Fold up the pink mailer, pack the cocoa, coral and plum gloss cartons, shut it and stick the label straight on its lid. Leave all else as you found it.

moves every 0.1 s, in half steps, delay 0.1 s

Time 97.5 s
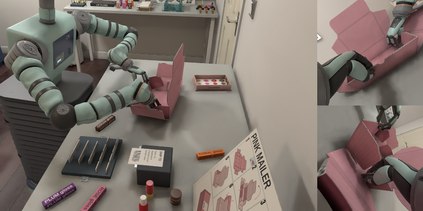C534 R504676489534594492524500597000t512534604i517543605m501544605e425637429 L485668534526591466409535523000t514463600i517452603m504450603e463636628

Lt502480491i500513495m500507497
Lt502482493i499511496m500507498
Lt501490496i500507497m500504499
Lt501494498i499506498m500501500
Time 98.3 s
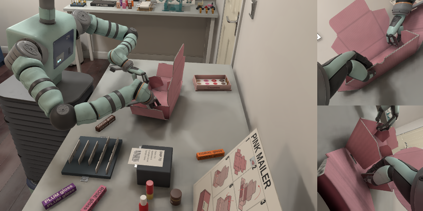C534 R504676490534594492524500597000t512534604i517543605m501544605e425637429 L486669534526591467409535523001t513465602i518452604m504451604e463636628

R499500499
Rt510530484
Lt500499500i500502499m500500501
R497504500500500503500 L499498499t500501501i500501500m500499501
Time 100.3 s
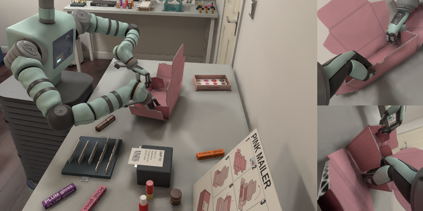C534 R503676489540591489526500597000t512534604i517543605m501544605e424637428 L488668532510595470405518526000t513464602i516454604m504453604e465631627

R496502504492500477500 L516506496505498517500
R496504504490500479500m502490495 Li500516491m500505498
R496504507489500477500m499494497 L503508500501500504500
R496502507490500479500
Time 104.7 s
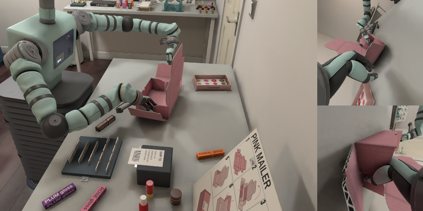C534 R503676491566572478526506596000t513534604i517544605m505544606e416646428 L523662584519594471526524594013t513474604i518447605m504448605e456625644

hold
hold
L499494499
hold
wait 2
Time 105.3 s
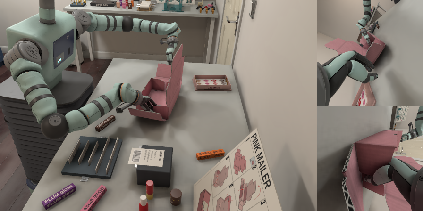C534 R503676491566572478526506596000t513534604i517544605m505544606e416646428 L524661584519594471526524594013t513474604i518447605m504448605e456624644

R499502499501500499500t509534479i498478487m500489493 L495516474500502500500t500503500i500497500m499497500
R499502499501500501500t509535478i498477486 L491528448t500504500
L485506436499502501500t500506500i500495500m500494500
Rt509535477m503489493 L481476435t500503500i500497500m500497500
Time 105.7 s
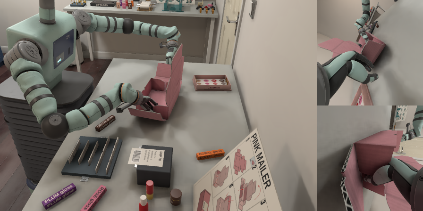C534 R503677491565573478526505596000t513534604i518543605m501543605e417646428 L522665577518594470526524593018t513476604i518445605m503445605e457627642

L478462432t500506500i500494500m500494500
L478460426497500500500t500503500i500498500m500497500
L477466422494500500500t500507500i500494500m500491499
L478474421493500501500t500503500i500498500m500495499e520498472
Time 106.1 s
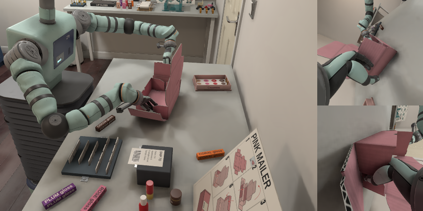C534 R503677491565573478526505596000t514534604i518544605m503543605e417646428 L518658561518593469527526593028t513481604i518440605m503440605e460626639

L481490426493500501500t500507500i500493500m500490499
L484508435491500503500m500491500
L486524446491500503500m500492500
Rt507534479i498475486m501489494 L489534457493500501500i500494501m500499501
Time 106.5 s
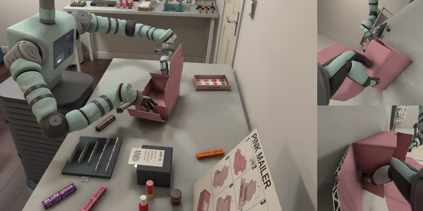C534 R503677491565573478526505596000t514535604i518545605m503543605e417646428 L514658546516592464526531591041t513488604i518438604m503430604e463628633

L492542474497500497500i500492501m500503501
L494544489504498493500t500498500i500497501m500502501
Rt505533479i498474485m498491495 L499540499510498487500i500502500m500505500
L500536506513496485500t500495500m500501500
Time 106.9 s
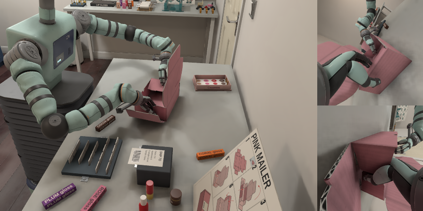C534 R503677490565572478526505596000t515535604i517545606m506543605e416646428 L513666541519591464527531591044t513488604i517431605m503431605e463633630

L501532507514496480500t500493500i500505500
Rm502490493 L501524507514496478500t500493500i500506500m500501500
L500520508514496478500
L500514508513498479500t500494499i500507499m500503499
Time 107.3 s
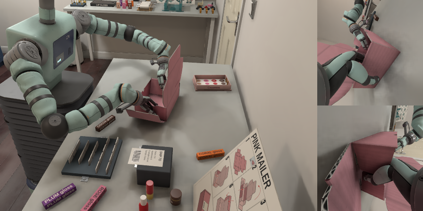C534 R503677490565572478526505596000t515535604i518545606m503542605e416646428 L514673542534590474527517595035t513481604i517434605m503433605e462634631

Rm500491495 L500512508510498479500t501494499i500508499m500504499e499492507
L501508507509498477500t501493499i500509499m500504500
L500506508506498480500t501494499i500509499m500504500
L501504507502498482500t500494499i500510499m500504500
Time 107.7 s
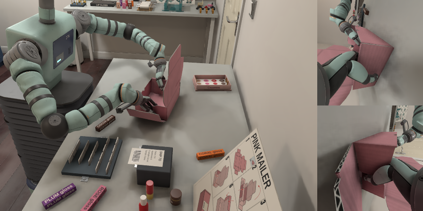C534 R503677491565573478526505596000t515535604i518545606m503543605e416646428 L515675543549585480528506596026t513475603i517436605m503436605e461633633

Rt505533480m501489494 L503504503504500482500t500494498i501511498m500504499
L504502499509500483500t500495498m500504499
Lt500495498i500511498
Rt504533479m497491495 Lt500493498
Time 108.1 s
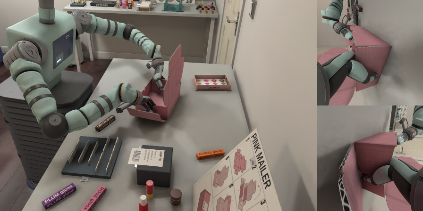C534 R503677491565573478526505596000t515535604i518544606m507543605e417646428 L515675543559579483528500596021t514472603i518438605m503439604e460634634

Lt500491497i500511498
Lt500490497
Rm501489494 Lt501489496i500512498m500503499
L503502503500500500500t501488496i500513498
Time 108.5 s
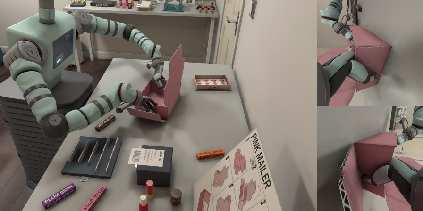C534 R503677491565573478527505596000t514535604i518544606m502543605e417646428 L515675543559579483528500596020t514472603i517439605m503440604e460634634

L501502504493500501500t501488495i500514497
Rm498491495 L501500504489500503500t501487495m500503499
L501500504486498505500t501486494i500515496m500504499
L503500503483498505500t501485494i500516496
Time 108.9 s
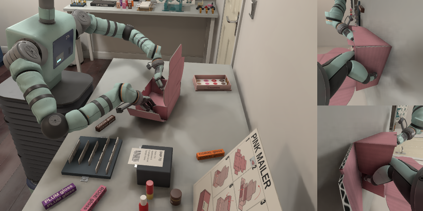C534 R503677491565573478527505596000t514535604i518544606m506543605e417646428 L515675543558578478528506596019t514471602i517439605m503440604e459635635

Rm500490494 L501500504483500505500t502482493i499519495m500507499
L501498504483500505500t502482493m501508498
L503498503483500505500t503480492i499520494m501509498
L503498503486500503500
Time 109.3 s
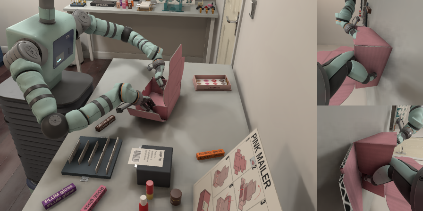C534 R503677491565573478527505596000t514535604i518544605m507543605e417646428 L515675544555578469527518594018t512470602i517440605m503440605e456638637

L500498503490500501500t505477490i500520494m500509497
L500498503499500499500
L500498500510500496500t505475488i499521493m500510496
L499498499517500495500
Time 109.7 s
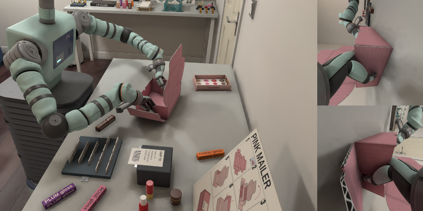C534 R503677491565573478527505596000t514535604i518544605m507543605e417646428 L516675544554577465527523594017t512471602i518441605m504441605e455640637

L499500499520502495500t505474487i499523492m500511496
L499500499516502496500
Lt505473486i500523492
Lt505472485i499522491
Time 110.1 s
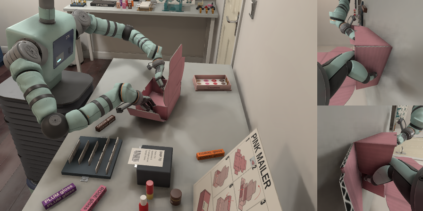C534 R503677491565573478527505596000t514535604i518544605m507543605e417646428 L516675544557578475528510596014t514470603i518443605m504443604e458635636

hold
Lt505470483i499522491m500509497
hold
hold
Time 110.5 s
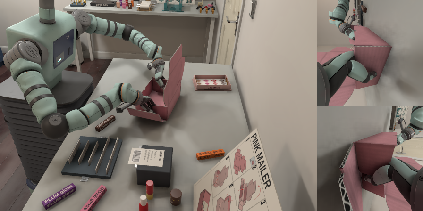C534 R503677491565573478527505596000t514535604i518544605m507543605e417646428 L516675544557579476528509596010t514468602i515447604m504446603e458635636

Li503516494m500505499
L497498497499500499500
L499498499492500500500
L499498499482502504500
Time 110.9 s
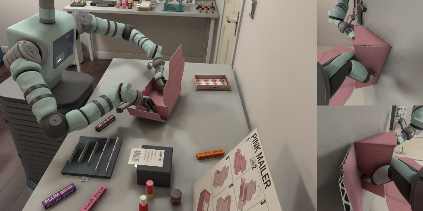C534 R503677491565573478527505596000t514535604i518544606m507543605e417646428 L516675544557579477527509596005t513467602i515450603m503449603e459635636

L497498500476502504500
Ri497476485m497489493 L499498501476500504500
L499498501477502505500t505471483i502513494
L499498501480504503500
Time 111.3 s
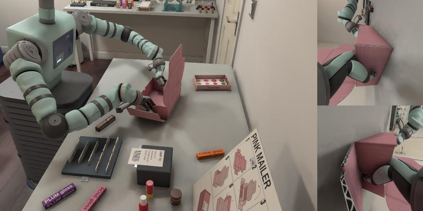C534 R502677491565573478527505596000t514535604i518544605m506543605e416646428 L516674544554578467525523594005t513468602i515452603m503449604e456638637

L497500500490504498500t506468481i501516493m500508497
Ri497476486m499490495 L497498497504504496500t505469482e507492499
L496498496513504493500
L497500494517502492500
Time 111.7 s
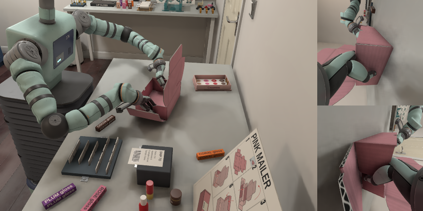C534 R503677491565573478527505596000t514535604i518544605m507543605e417646428 L516674544553578466526523594004t513466602i517451604m503448604e456638638

Rm497489493 L496500493517502492500
L497502494516502493500
L499502496511500494500
Rm499490495
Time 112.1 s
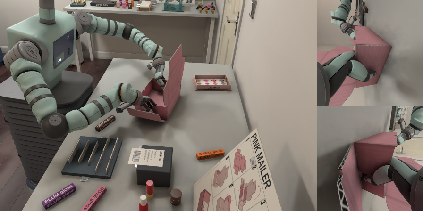C534 R503677491565573478527505596000t514535604i518544605m504543605e417646428 L516674544556579475528510596004t514466602i517450604m503448604e459633637

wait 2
Rm502493496
hold
Rt505532481i497476486 L497502497t504473484
R500500497504500504500t504530483i498478488 L497512494511500494500t504474486i500516493m501507497
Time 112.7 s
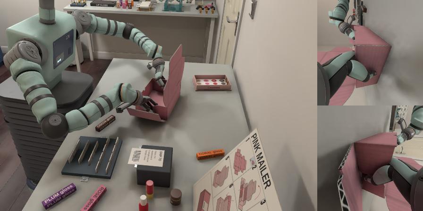C534 R503677491565573478527505596000t514535604i518545605m502543605e417646428 L516674544557579476528509596004t514466602i517450604m503449604e459633636

R499498496507502513500t504528484m502494497 L499524493523500489500t504476487i500515494m501506498
R500498494510504518500t503527485i498479489 L499524493523500489500t504476488i500514495
R501498496511502523500t503524488i498482491m502495497 L500520494517500495500t503478489i500516494m501506498
R503498497510500518500t501510496i500492497m500497499 Li500515494
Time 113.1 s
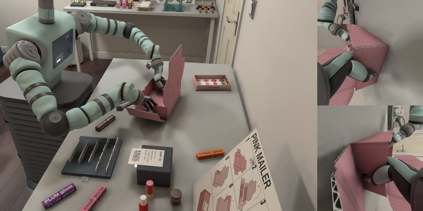C534 R502677490556581482528502596000t513535604i517545606m503543605e418643427 L515675544562577487528494596004t512467603i517451604m503450604e461631634

R503498497506500511500t500499500i500501500m499500500 L501516499504500499500m500505498
R503490497505500514500t500499500m499501500 Lt504478490
R504476496508500520500m499500500
R504454496510500524500i500500499m500500499
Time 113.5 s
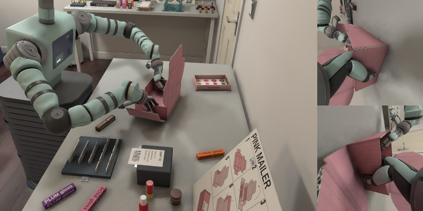C534 R502676490546588486528501596001t513532604i518546606m502545606e421640427 L515676544562577489527492596004t512467603i517451604m503450603e462631633

R504436496508500526500t500499499i500501499m500501499
R503416497505500523500t500493499i500508499m500509499
R500402494505500520500t500492500i500508500m500510500
R480406480508500511500t499494500i500505500m501507500
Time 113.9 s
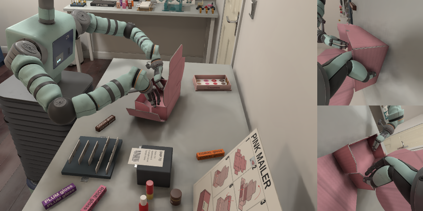C534 R502660489530595491528500596008t513529604i518550605m501549605e427629427 L515676544562577489527492596004t512468603i517451604m503451603e462631633

R457420464511500506500t499498501i500501501m502502501
R447446440513500502500m502499500
R449472419516500499500
R461494406517500497500t500501500m500499500
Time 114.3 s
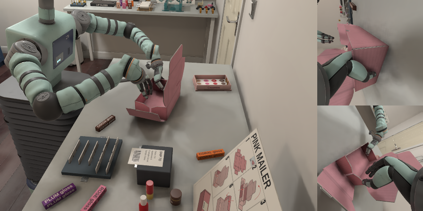C534 R494646481527596498528494596016t513525604i518553606m503554605e420619419 L515676544562577489527492596004t512468603i517451604m503451603e462631633

R476508398516500496500
R484528404514500497500
R488546419511500497500 L503514500
R492564446509500497500
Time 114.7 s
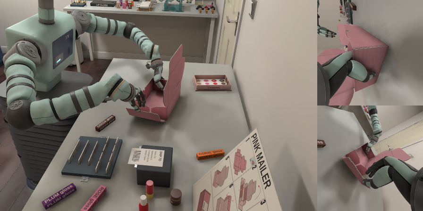C534 R487649458530595511527480594014t513526605i518553606m503553605e404621410 L515676544562577489527492596004t512468603i517451604m503451603e462631633

R497576475507500499500
R500554492
R499522499
hold
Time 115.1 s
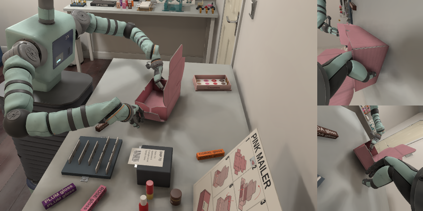C534 R487662453531594516527476593014t513526605i518553606m503553605e399629411 L515676543562577489527492596004t512468603i517452604m503451603e462631633

hold
R501498501
hold
R501498501
R503498503
hold
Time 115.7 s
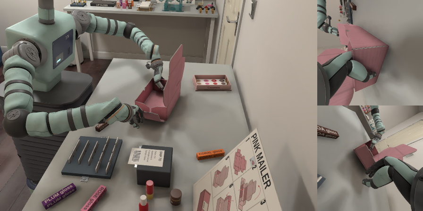C534 R486662453531594515527476593014t513526605i518553606m503553605e398630411 L515676543562577489527492596004t512468603i517452604m503451603e462631633

hold
R498514524500506500500t500499500i500501500m500501500
R497528545500510497500t500498500i500502500m500503500
R505508557t500494500i500506500m500506500
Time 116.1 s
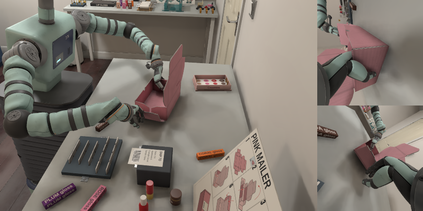C534 R486664457531594514530476592015t513525605i518553606m503553605e398630411 L515676543562577489527492596004t512468603i517452604m503451603e462631633

R518478564500502500500t500498500i500502500m500502500
R525464568503502500500t500494500i500506500m500506500
R526462572504500499500t500498500i500501500m500502500
R527466574504500499500t500493500i500507500m500509500
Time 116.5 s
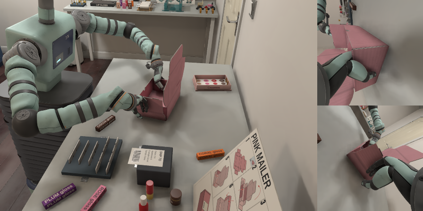C534 R489661469532594514532475592023t512522605i518557606m503557605e404631413 L515676543562577489527492596004t512468603i517452604m503451603e462631633

R529474575504500499500t500499500i500501500m501503500
R527492571506500497500t500494500i500506500m501509500
R526510561509500497500t500493500i500506500m501510500
R522524551510500496500i500507500m500508500
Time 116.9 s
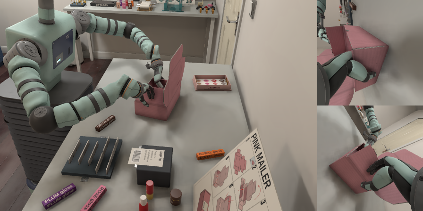C534 R496657487534592518531471590034t512516605i518560605m504565605e414632419 L515676543562577489527492596004t512468603i517452604m503451603e462631633

R517538540509500497500i500509500m499502500
R510544524500500497500i500509500m499498500
R504544510492502497500t501502500i500502500
R501540501486502497500t501505500i500497500m500499500
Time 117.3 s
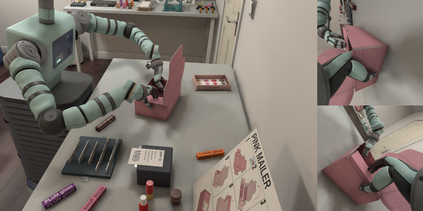C534 R499663494536591522530467589046t512510605i518568605m503569605e418639424 L515676543562577489527492596004t512468603i517452604m503451603e462631633

R500536497482504496500t501510499i500493500m500499500
R500530494477504491500
R500526494476504490500i500495500
R499520496476504490500t500507499i500494499m500498499
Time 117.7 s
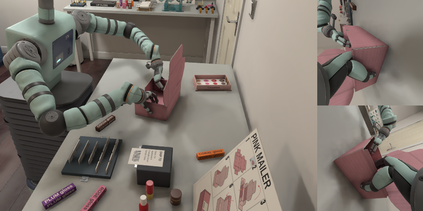C534 R499672493541591506531479593038t512516604i517565605m503568605e418640425 L515676543562577489527492596004t512468603i517452604m503451603e462631633

R497516494478502488500t500507499i500493499m500497499
R499512493480502488500t500507499i500493499m500496499
R499510493480502488500t501507499i500494499m500496500
R500506494485502487500t501507499i500494499m500496500
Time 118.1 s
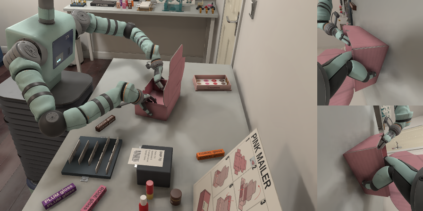C534 R499675491549587491532492594027t512523603i517561605m503565604e417641425 L515676544562577489527492596004t512468603i517451604m503451603e462631633

R500504494486502486500t501507499i500493499m500496500
R503502497486500489500t501508499i500491499m500496500
R507500501486500491500t501508498i500489498m500496500
R507500501489500494500t500510498i500488498m500496500
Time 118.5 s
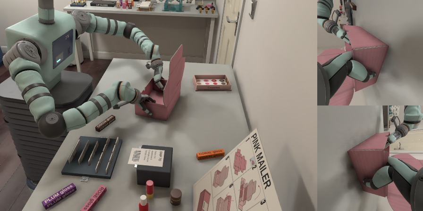C534 R499675491557580482532499595021t513526603i518560605m503560604e416643426 L515676544562577489527492596004t512468603i517451604m503451603e462631633

Rt500513496i500488497m500496499
Rt500515495i499488497m500496499
Rt500516494i499487497m500496499
Rt501517494i499487497
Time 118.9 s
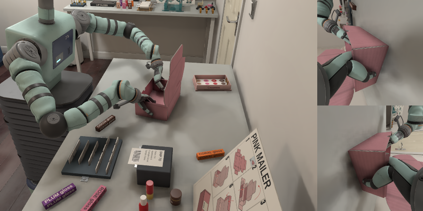C534 R499675491558579479532502595017t513527604i518557605m503556604e417644426 L515676543562577489527492596004t512468603i517452604m503451603e462631633

Rt501518493i499486496
Rt501519493i499486496m500497499
Rt501521492i499485496m500496499
R503500500506500497500
